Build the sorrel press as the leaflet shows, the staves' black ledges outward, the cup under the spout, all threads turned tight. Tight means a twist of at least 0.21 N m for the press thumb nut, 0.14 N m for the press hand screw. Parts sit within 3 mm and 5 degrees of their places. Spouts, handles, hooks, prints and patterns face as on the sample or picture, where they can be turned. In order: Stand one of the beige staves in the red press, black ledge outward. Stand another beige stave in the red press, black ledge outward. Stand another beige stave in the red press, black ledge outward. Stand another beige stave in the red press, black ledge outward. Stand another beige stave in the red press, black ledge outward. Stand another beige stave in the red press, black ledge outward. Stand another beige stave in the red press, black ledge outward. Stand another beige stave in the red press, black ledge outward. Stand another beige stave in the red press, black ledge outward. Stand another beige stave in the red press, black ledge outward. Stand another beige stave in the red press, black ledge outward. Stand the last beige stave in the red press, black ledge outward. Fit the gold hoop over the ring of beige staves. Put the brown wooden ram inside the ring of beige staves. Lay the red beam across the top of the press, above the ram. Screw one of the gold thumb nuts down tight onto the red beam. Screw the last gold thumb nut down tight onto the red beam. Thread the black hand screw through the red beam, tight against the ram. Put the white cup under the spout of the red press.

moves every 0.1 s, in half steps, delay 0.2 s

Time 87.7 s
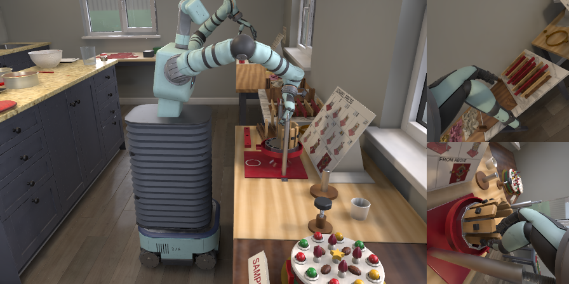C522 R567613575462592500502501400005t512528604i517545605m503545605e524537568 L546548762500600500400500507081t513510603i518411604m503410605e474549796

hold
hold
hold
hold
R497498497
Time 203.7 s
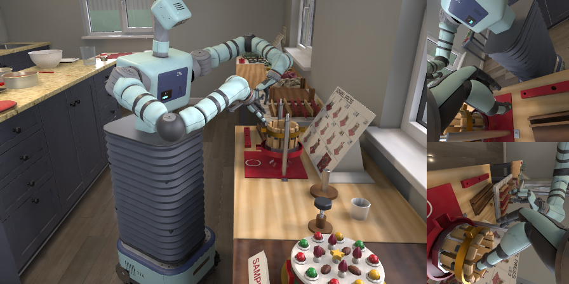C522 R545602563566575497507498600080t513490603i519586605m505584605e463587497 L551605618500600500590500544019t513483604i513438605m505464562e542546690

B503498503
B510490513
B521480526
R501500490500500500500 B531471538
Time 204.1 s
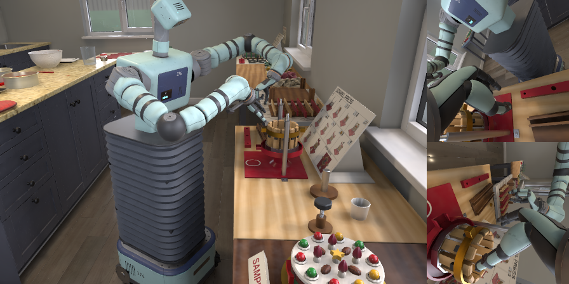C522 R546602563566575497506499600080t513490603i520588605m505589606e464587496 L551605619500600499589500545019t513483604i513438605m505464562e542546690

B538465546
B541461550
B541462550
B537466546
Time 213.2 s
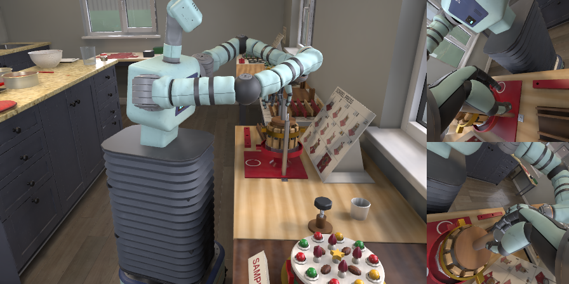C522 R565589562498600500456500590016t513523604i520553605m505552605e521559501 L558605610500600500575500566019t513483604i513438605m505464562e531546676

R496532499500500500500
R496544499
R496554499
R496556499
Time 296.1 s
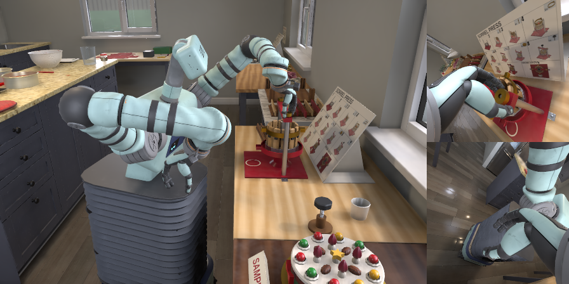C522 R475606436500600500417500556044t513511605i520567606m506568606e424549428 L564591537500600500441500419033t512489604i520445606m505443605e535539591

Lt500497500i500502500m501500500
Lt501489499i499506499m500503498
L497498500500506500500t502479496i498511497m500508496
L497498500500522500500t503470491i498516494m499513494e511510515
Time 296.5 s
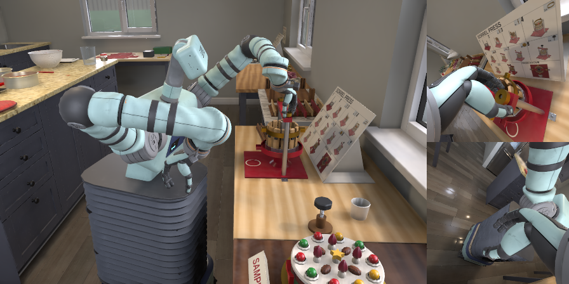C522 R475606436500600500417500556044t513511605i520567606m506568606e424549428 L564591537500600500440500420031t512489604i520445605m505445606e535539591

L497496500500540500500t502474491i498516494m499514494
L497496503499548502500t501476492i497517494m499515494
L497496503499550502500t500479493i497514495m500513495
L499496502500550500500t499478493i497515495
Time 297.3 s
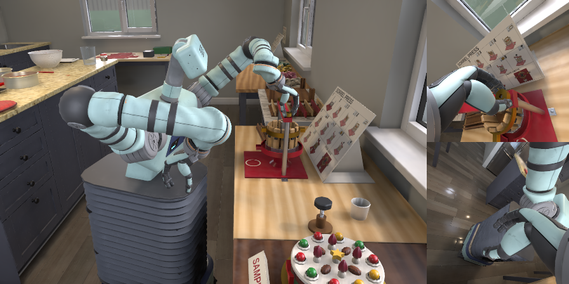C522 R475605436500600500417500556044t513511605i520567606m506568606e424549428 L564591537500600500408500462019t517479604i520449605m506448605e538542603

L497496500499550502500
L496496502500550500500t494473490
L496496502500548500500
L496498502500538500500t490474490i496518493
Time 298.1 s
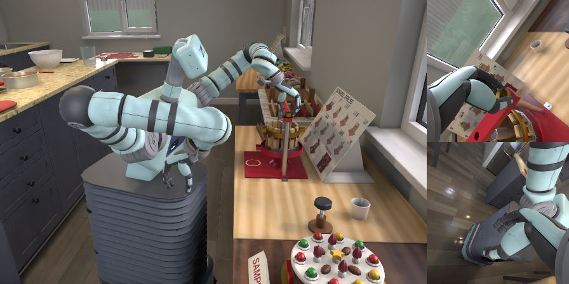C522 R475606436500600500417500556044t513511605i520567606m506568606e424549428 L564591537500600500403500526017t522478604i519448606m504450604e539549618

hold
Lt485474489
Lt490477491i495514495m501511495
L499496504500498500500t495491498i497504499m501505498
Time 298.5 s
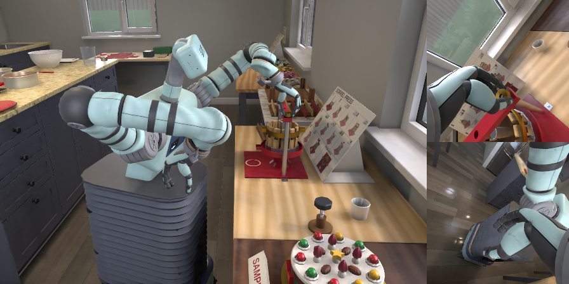C522 R475606436500600500417500556044t513511605i520567606m506568606e424549428 L564591537501600500402500521016t520478604i523450605m504449604e539548617

L498496506500494500500t501501500i500497501m500501500
L498496506499492502500t501502500i500497500m500500499
L498496506499488502500t500502500i500497500m500500499
L499496504500468500500t500502500i499498500m500499499
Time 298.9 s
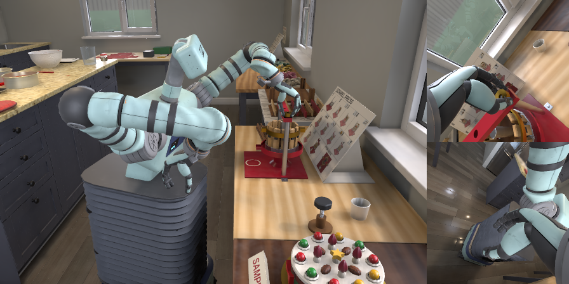C522 R475606436500600500417500556044t513511605i520567606m506568606e424549428 L564591537501600501402501519018t520478604i523449606m504447605e539548617

L499496504500444500500t499504500i499496500m500496500
L497498503500432500500t495507500i499491499m501492500
L499498502500430500500t494505500i498492499
L499498502500430500500t494501501i498495500
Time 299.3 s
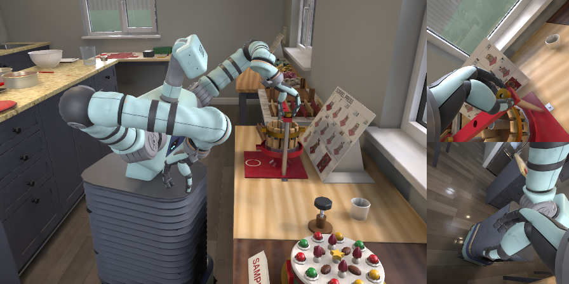C522 R475605436500600500417500556044t513511605i520567606m506568606e424549428 L564591537500600500400500495024t521481604i522445606m504445605e539545612

L497498503500432500500i499499500
L497496503500454500500t497498500
Li500501500m501500501
hold
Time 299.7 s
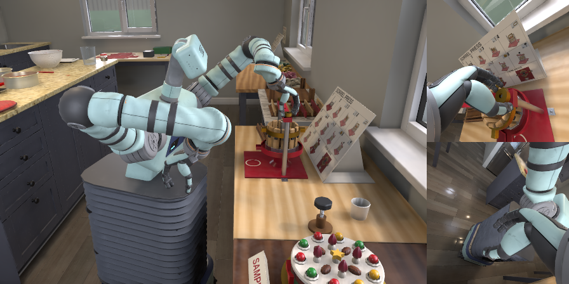C522 R475606436500600500417500556044t513511605i520567606m506568606e425549428 L564591537499600500416499445035t514485605i521437605m505438605e537540599

hold
L500498503500502500500t500499500i499502500m500502500
L500498503500506500500t500496500i499505500m500506500
Li500505500
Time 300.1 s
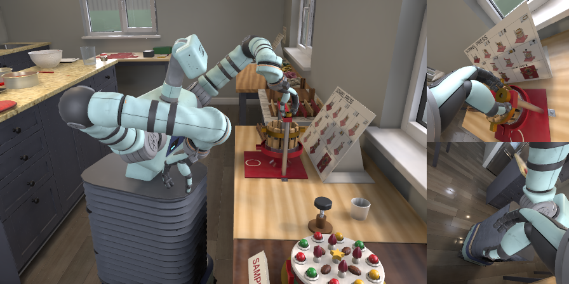C522 R475605436500600500417500556044t513511605i520567606m506568606e424549428 L564591537499600500421499439033t513483604i521438605m505438606e537540597

Lt500496500i500505500m500506500
L499496502500502500500t500501500i500505500m500506500
Li500505500m500506500
L500498503498502499500t500499500i500502500m500502499
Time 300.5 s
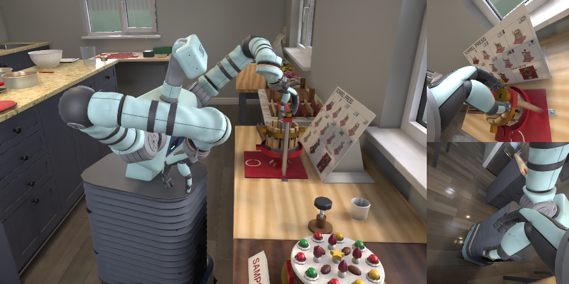C522 R475606436500600500417500556044t513511605i520567606m506568606e424549428 L564591537499600500419499441025t513481604i520443605m505444606e537540598

L497498503t501486497i499505498m500506497
L496498502500502500500t502474492i498510496m499510494
L497496500500506500500t503467487i498514494m499515492
L499496502500524500500t502476492i499511496m499511495
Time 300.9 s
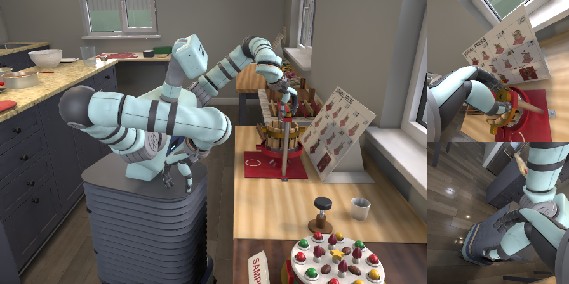C522 R475606436500600500417500556044t513511605i520567606m506568606e425549428 L564591537500600499419500442023t513481604i520446605m505446606e537540598

L500496503500542500500t502479494i499510497m500510496
L500496503500548500500t502476492i498512496m500511495
L500496500500550500500t500473490i498514495m500512495
L500496500500552500500t499470488i497516494m500513494
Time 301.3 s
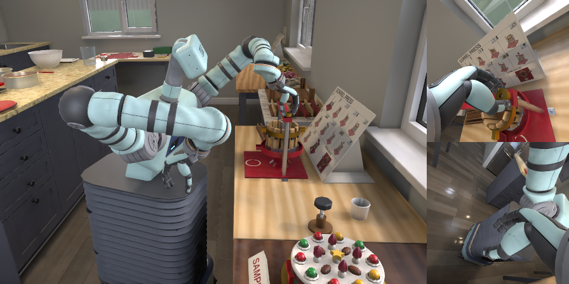C522 R475605436500600500417500556044t513511605i520567606m506568606e424549428 L564591537500600500410500457020t515479604i520446605m504447605e537541602

L500496500498552499500t497471488
L500496500500552500500t495471488
L499496502500548500500t494472488i499514495
L499496504497530500500
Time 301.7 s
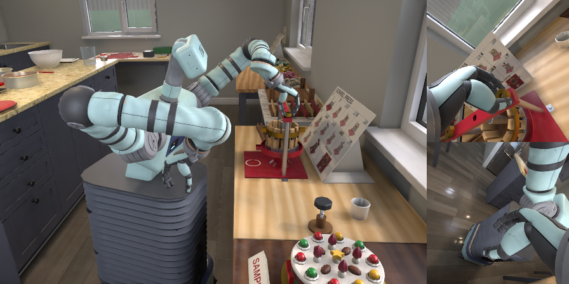C522 R475606436500600500417500556044t513511605i520567606m506568606e425549428 L564591537500600500400500493018t519478604i519447605m503448605e538544611

Lt490473488
hold
L499496502t488473488
L499496502500500500500t494479492i498511496m501509496
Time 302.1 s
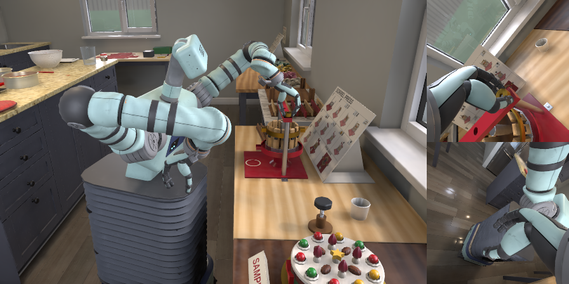C522 R475606436500600500417500556044t513511605i520567606m506568606e424549428 L564591537500600500401500516016t522476604i520447605m503449604e539547617

L497496503500498500500t496493498i499504499m501503499
L497496503500496500500t500501500i500499500m500499500
L499496502500494500500i500499500
L499496502500486500500t499502500i500498500m500498500
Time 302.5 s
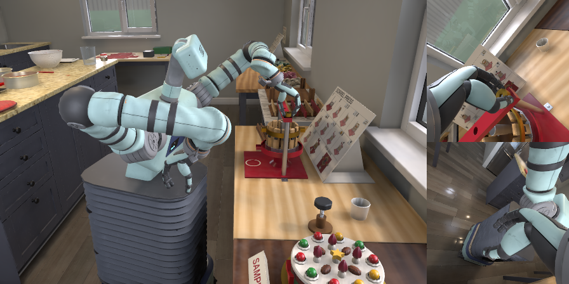C522 R475605436500600500417500556044t513511605i520567606m506568606e424549428 L564591537500600500401500514017t523477604i520447605m504449605e539547616

L497498503500464500500t499502500i500498500m500498500
L497498503500442500500t498505500i500494500m500493500
L499496502500432500500t494505500m501492500
L499498502500430500500t493503500i500495500
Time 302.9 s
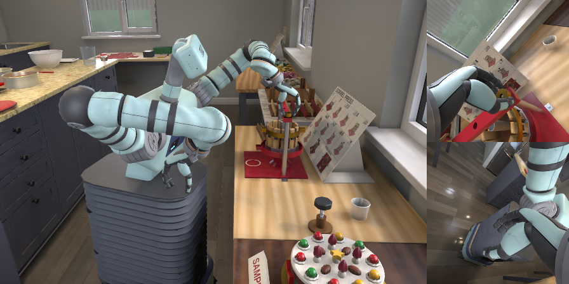C522 R475605436500600500417500556044t513511605i520567606m506568606e424549428 L564591537500600500400500500022t523480604i520444605m503446605e538545613

L497498503500430500500t493501500
L497496503500436500500m501499500
L497496503500460500500t497500501
hold
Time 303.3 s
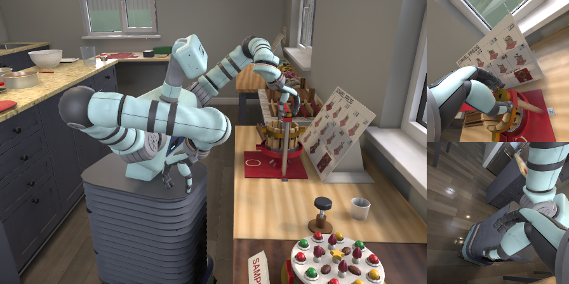C522 R475606436500600500417500556044t513511605i520567606m506568606e425549428 L564591537500600499414499449033t516484604i520438605m504438605e537540600

L499498504
hold
hold
hold
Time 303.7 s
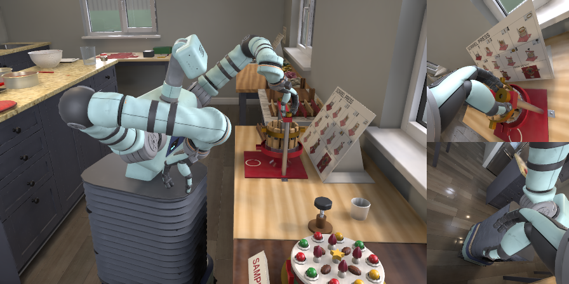C522 R475606436500600500417500556044t513511605i520567606m506568606e424549428 L564591537500600499424499435033t513484605i520438605m505438605e536539596

L499498502500502500500t500494500i500504500m500504500
L497498503500504500500
L497498503500504500500t500494500i500504500m500504500
L500498503500504500500t500500499i500504500m500504500
Li500504500m500504500
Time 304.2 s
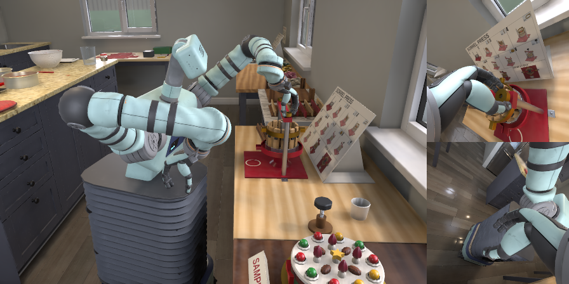C522 R475606436500600500417500556044t513511605i520567606m506568606e424549428 L564591537500600500423499436028t513481605i520441605m505441605e536539596

L499496504500502500500i500504500m500504500
Li500504500m500499500
L499498502500502500500i500499500m501500500
L499498502t501487498i499505499m500506498
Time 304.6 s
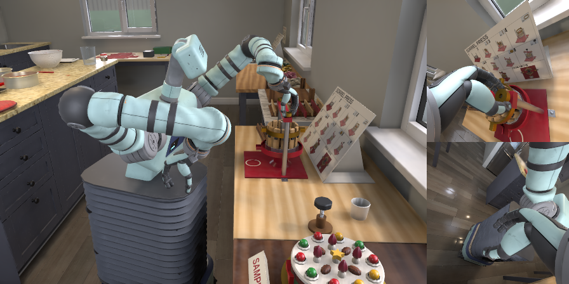C522 R475606436500600500417500556044t513511605i520567606m506568606e425549428 L564591537500600500422500438025t513482604i520445605m505445605e536539597

L497496503498506499500t502476493i498510496m500511495
L497496503498522499500t502473491i498513495m499513494e510512516
L500496503500540500500i498513495
L500496503500550500500t502474491i498515495m499513495
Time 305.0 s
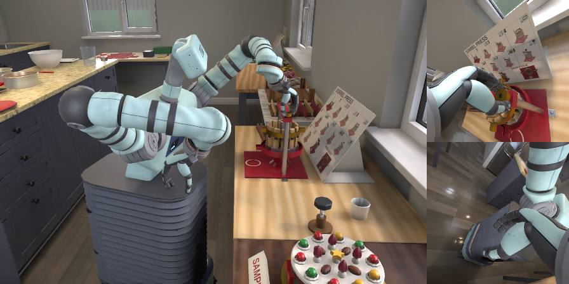C522 R475606436500600500417500556044t513511605i520567606m506568606e424549428 L564591537500600500420500440022t513479604i520446605m506445605e536539597

L500496500500552500500t501470488i498516494m500513494
L500496500500550500500i498517494
L500496500500550500500t496470488m500512495
L498496499500552500500t494471488
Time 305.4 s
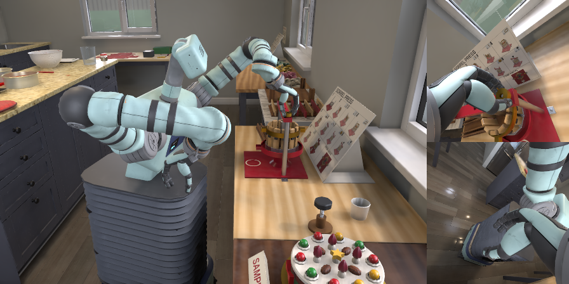C522 R475605436500600500417500556044t513511605i520567606m506568606e425549428 L564591538500600500405500469020t518479604i519445605m504448604e538542605

L499496502498548499500
L499496504497530500500
Lt491472488
L497496503500502500500
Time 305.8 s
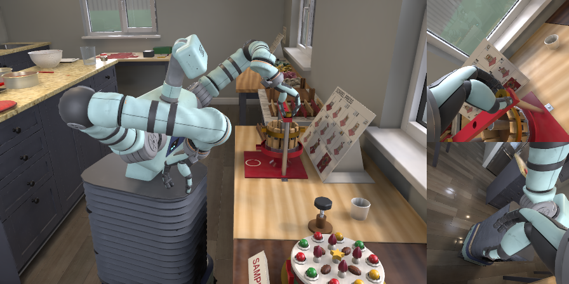C522 R475606436500600500417500556044t513511605i520567606m506568606e424549428 L564591537500600500400500506017t521477604i518447605m504448604e539546614

Lt488472488
Lt494479492i500511496m501509496
L497496503500498500500t496493498i500504499m500503499
L497496503500496500500t500501500i500499500m500499500
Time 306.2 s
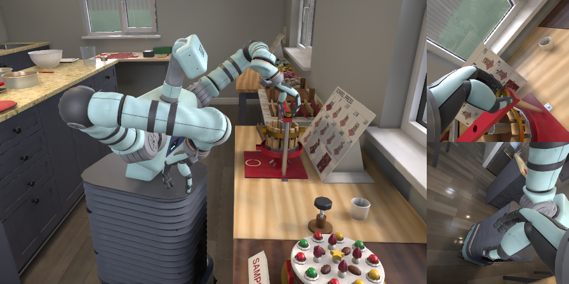C522 R475606436500600500417500556044t513511605i520567606m506568606e424549428 L564591537500600500401500510016t521476604i518447605m504449604e539547615

L497498503500494500500t499501500i499499500
L497498503500486500500t499502500i499499500m500498500
L499498502499464502500t499502500i500498500m500498500
L499498502500442500500t497505500i500494500m500493500
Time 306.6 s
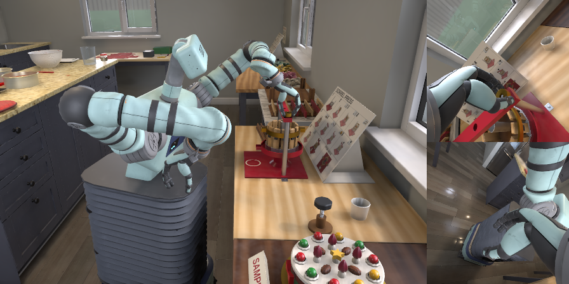C522 R475605436500600500417500556044t513511605i520567606m506568606e424549428 L564591537500600500400500507020t523478604i519445605m504447605e539546614

L497496503500432500500t494506500i501493500m501492500
L497496503500430500500t493504500i501495500
L497498503500430500500t494501500i501498500
L499498502501434498500i501500500m501499500
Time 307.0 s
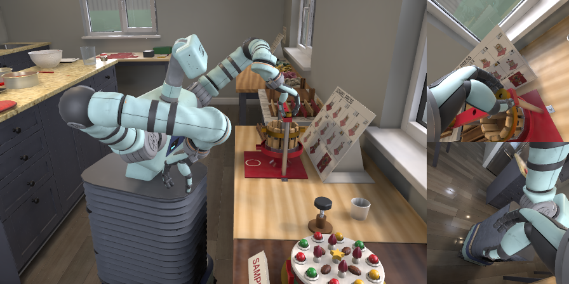C522 R475606436500600500417500556044t513511605i520567606m506568606e425549428 L564591537499600500405499469030t520483604i518440605m504441605e538542605

L500496503501460498500t498499500
L499496504
L498498506500498500500
hold
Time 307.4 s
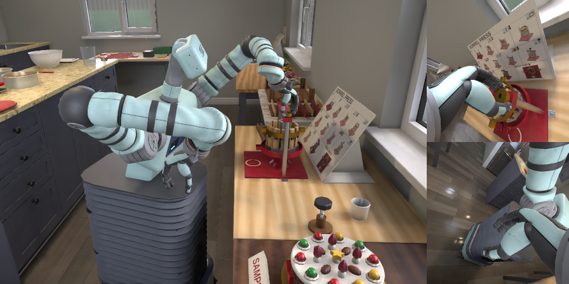C522 R475606436500600500417500556044t513511605i520567606m506568606e425549428 L564591537500600500427500431033t514484604i520438605m505438605e536539595

Lt499499500i500502500m500502500
L499498502500504500500t499497500i500504500m500504500
L499498502500506500500i500504500
L499496502500506500500t500497500i500504500m500504500
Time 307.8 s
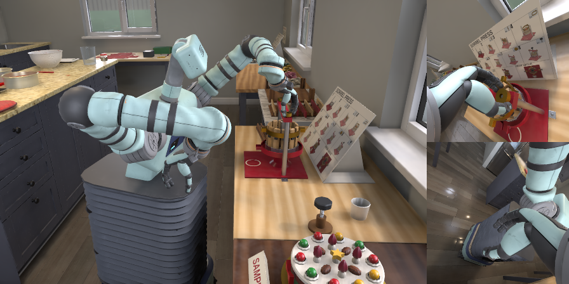C522 R475605436500600500417500556044t513511605i520567606m506568606e424549428 L564591537500600500428500431033t513483604i520438605m505438605e536539595

Lt500502500i500504500m500504500
Li500504500m500504500
L499498504i500504500m500504500
L499498504500502500500m500499500
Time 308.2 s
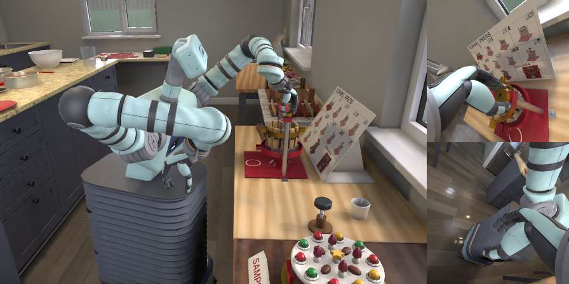C522 R475606436500600500417500556044t513511605i520567606m506568606e424549428 L564591537500600500426500433026t513482604i520444605m505443605e536539595

Lt501488498i499505498m500504498
L497498500498502499500t502476494i498510496m500509496
L497498500498506499500t502473492i498512496m500512495
L499496502500524500500i498513495
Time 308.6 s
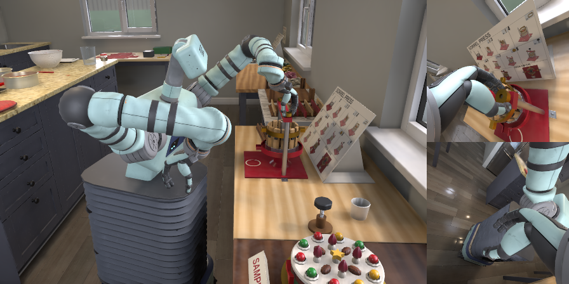C522 R475606436500600500417500556044t513511605i520567606m506568606e424549428 L564591537500600500425500434024t513482604i520446605m505445605e536539595

L500496503499540502500t503474491i498515495m499513495
L500496503499548502500t502477492i499514495m499511495e514520539
L500496500500552500500t501474490i499515494m499511495
L500498500500552500500t499471489i498517494m500512495
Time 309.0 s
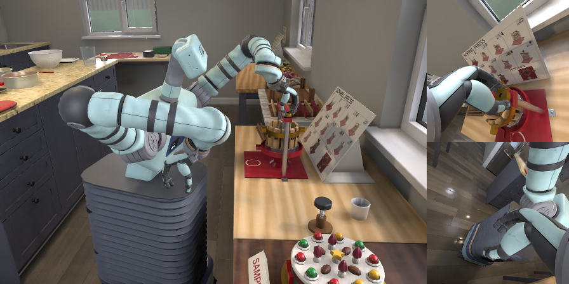C522 R475605436500600500417500556044t513511605i520567606m506568606e425549428 L564591537500600500415500447020t515479604i519446605m505447604e537540599

L498496499500550500500t496471489
L498496499500538500500
L500496497498526499500t492473489m501510495
L498498499500520500500
